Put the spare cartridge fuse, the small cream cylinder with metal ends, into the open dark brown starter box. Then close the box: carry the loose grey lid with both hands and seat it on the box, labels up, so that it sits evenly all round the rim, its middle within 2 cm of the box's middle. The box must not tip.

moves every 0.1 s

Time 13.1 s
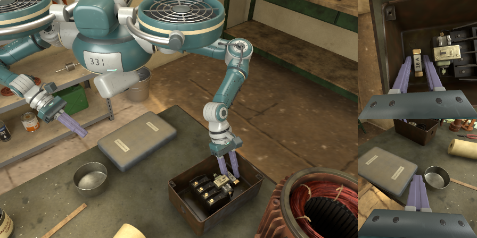C543 R425656404575557467461499408000e339624460 L543684381527589463417502444030e548609450

hold
hold
L500494500499500499500
L500486500498500498500
L500475500496500497500
L500466499493500496500
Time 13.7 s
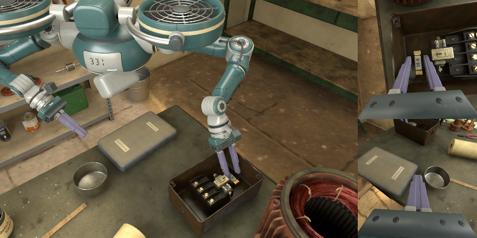C543 R425656404575557467461499408000e339624460 L543676381530586459417502444030e549608452

L500461500492500495500
L499461501491501495494
L496470504493502498500
L493480507496502503500
L488491512499503508500
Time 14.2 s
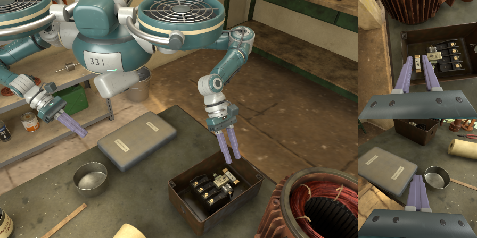C543 R425656404575557467461499408000e339624460 L541661383530580448416497446024e551603460

L484498516501505512494
L482502518501506515500
L481502519501506517494e500497528
L480502519502506517500e499498527
L480501519502506517496
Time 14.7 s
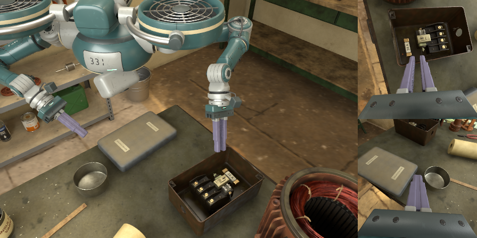C543 R425656404575557467461499408000e339623460 L531661393501586448415474455008e551600474

L481501520502506517500
L481501520502506517500
R501502500 L480501520502506517500
R502504500 L480500520502506517497
R503508501 L480500522502506517500
